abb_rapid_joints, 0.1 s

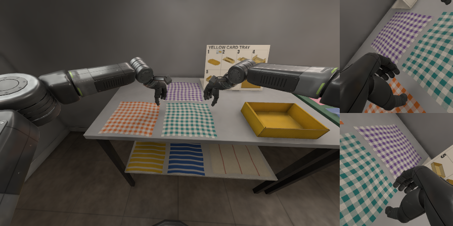R joints 123 32 -122 73 105 -43 17, 679 -182 914, 0 0 -100, 93 36 0, 45, tips 15 17 125, 21 77 125, 4 77 125, -13 78 121, -28 79 109. L joints 114 25 -104 74 86 -54 32, 667 82 919, -1 0 -100, -93 37 1, 45, tips 15 -17 124, 21 -77 125, 4 -77 125, -13 -78 121, -27 -80 109. Torso joints 183. Base. Head 3 32. Camera 167 4 1272, 75 4 -66, 5 -100 -1
T_ROB_R: MoveAbsJ [123.0,31.7,-121.7,72.7,105.0,-43.3,16.7], vmax, fine, tool0;
T_ROB_R: g_MoveTo 44.9;
T_ROB_R: Set_thumb [15.4,17.2,124.8];
T_ROB_R: Set_index [20.7,77.0,125.3];
T_ROB_R: Set_middle [3.6,77.1,125.4];
T_ROB_R: Set_ring [-12.8,78.0,121.2];
T_ROB_R: Set_little [-27.6,79.1,108.7];
T_ROB_L: MoveAbsJ [114.1,24.7,-103.6,73.8,86.3,-54.5,31.9], vmax, fine, tool0;
T_ROB_L: g_MoveTo 45.2;
T_ROB_L: Set_thumb [15.0,-16.8,124.3];
T_ROB_L: Set_index [20.9,-77.0,125.5];
T_ROB_L: Set_middle [4.3,-76.9,125.1];
T_ROB_L: Set_ring [-12.5,-77.8,121.3];
T_ROB_L: Set_little [-27.2,-79.8,109.2];
Set_torso [182.7];
Set_base [0.0,0.0,0.0];
Set_head [3.0,32.0];

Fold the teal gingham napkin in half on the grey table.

T_ROB_R: MoveAbsJ [119.5,28.4,-121.3,67.1,105.6,-42.2,15.7], vmax, fine, tool0;
T_ROB_R: g_MoveTo 45.1;
T_ROB_R: Set_thumb [15.5,16.9,124.8];
T_ROB_R: Set_ring [-12.4,77.5,121.1];
T_ROB_R: Set_little [-27.6,79.3,108.7];
T_ROB_L: MoveAbsJ [111.3,18.1,-103.3,65.4,85.6,-53.5,31.7], vmax, fine, tool0;
T_ROB_L: g_MoveTo 45.6;
T_ROB_L: Set_thumb [15.1,-16.4,124.3];
T_ROB_L: Set_index [20.9,-77.2,125.5];
T_ROB_L: Set_middle [4.4,-76.7,124.7];
T_ROB_L: Set_ring [-12.5,-77.7,121.3];
T_ROB_L: Set_little [-27.0,-80.0,109.2];
Set_base [0.0,-0.3,0.0];
